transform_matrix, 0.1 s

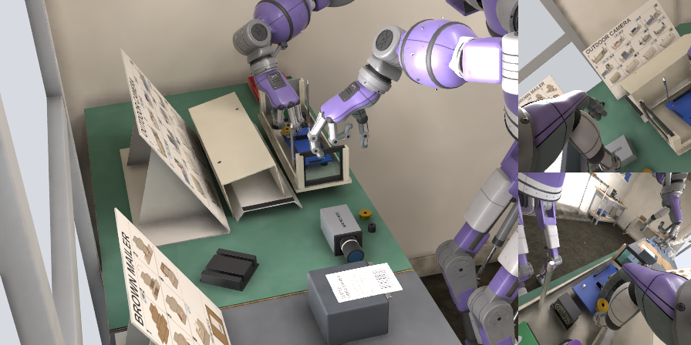R 507 -139 35, 0 -1 -100, -32 95 -1, 26, tips 17 25 125, 24 66 125, 7 67 126, -10 42 56. L 474 156 146, 0 0 -100, -100 1 0, 75, tips 15 -2 125, 24 -92 126, 6 -92 125, -10 -40 66. Base. Camera 908 1471 959, -17 -83 -53, -97 24 -6
right matrix: -0.946 -0.323 0.000 0.507 -0.323 0.946 -0.011 -0.139 0.004 -0.010 -1.000 0.035; gripper: 0.026; thumb: 0.017 0.025 0.125; index: 0.024 0.066 0.125; middle: 0.007 0.067 0.126; ring: -0.010 0.042 0.056
left matrix: -0.009 -1.000 0.002 0.474 -1.000 0.009 0.003 0.156 -0.003 -0.002 -1.000 0.146; gripper: 0.075; thumb: 0.015 -0.002 0.125; index: 0.024 -0.092 0.126; middle: 0.006 -0.092 0.125; ring: -0.010 -0.040 0.066
base: 0.000 0.000 0.000

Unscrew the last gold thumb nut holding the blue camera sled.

right matrix: -0.989 0.145 0.004 0.507 0.145 0.989 -0.008 -0.140 -0.005 -0.007 -1.000 0.037; gripper: 0.029; thumb: 0.017 0.024 0.125; index: 0.024 0.068 0.125; middle: 0.007 0.068 0.126; ring: -0.010 0.041 0.060
left matrix: -0.009 -1.000 0.003 0.474 -1.000 0.009 0.004 0.156 -0.004 -0.003 -1.000 0.146
